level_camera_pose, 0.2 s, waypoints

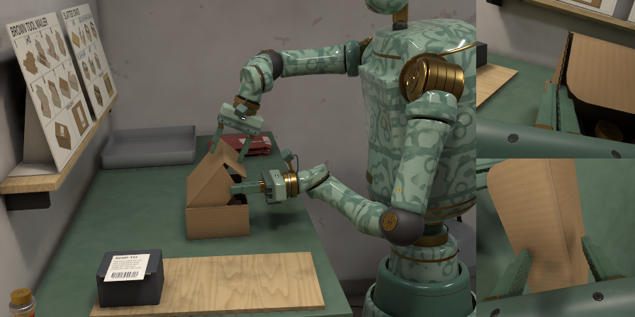R -52 455 1623, -41 91 -3, -91 -41 -6, 66. L -34 518 1518, -100 1 -9, -9 -2 100, 2. Base. Camera 641, -1 28 96, 100 5 0
R487614656459591497409459494066 L492630629400501491491498600002 B500500500

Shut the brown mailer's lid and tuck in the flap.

R488613656468595498405468493066 L491629629400501490490498600003
